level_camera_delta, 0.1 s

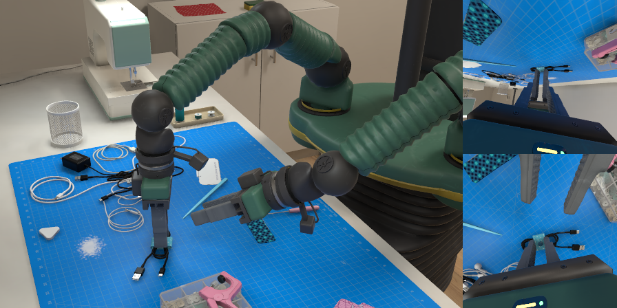R -132 651 892, 0 100 0, 4 0 -100, 22. L -46 579 863, -81 50 32, -43 -12 -90, 34. Camera 675, 0 47 88, 100 0 0

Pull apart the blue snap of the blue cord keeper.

R499504499500500500501 L500500500
